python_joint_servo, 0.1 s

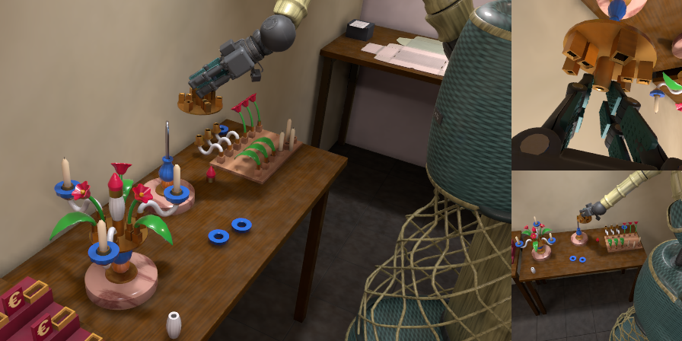R joints 140 11 37 113 -121 -42 -65, 821 4 345, 79 3 -62, -4 100 0, 21. Torso joints 664. Base. Camera 726 1263 885, -4 -85 -53, -100 0 8
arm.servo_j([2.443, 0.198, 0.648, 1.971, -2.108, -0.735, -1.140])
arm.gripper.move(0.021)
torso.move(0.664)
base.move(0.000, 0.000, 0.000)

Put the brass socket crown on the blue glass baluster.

arm.servo_j([2.403, 0.203, 0.631, 1.863, -2.103, -0.621, -1.261])
arm.gripper.move(0.000)
